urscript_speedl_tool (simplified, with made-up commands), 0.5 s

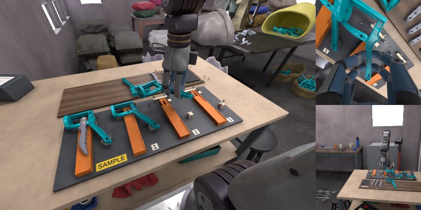R 56 255 351, 2 100 1, 39 -2 92, 9, tips 18 -11 146, 18 14 146, -18 13 146, -18 -12 146. Base. Head -22 42. Camera 359, 0 68 74, 100 0 0

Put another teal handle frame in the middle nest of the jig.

speedl(in_tool([-0.055, -0.001, 0.064, 0.02, 0.01, 0.45]), a=5)
rq_move(255)
set_thumb([0.000, 0.000, 0.000])
set_index([0.000, 0.000, 0.000])
set_middle([0.000, 0.000, 0.000])
set_ring([0.000, 0.000, 0.000])
set_base([0.000, 0.000, 0.000])
set_head([0.00, 0.00])
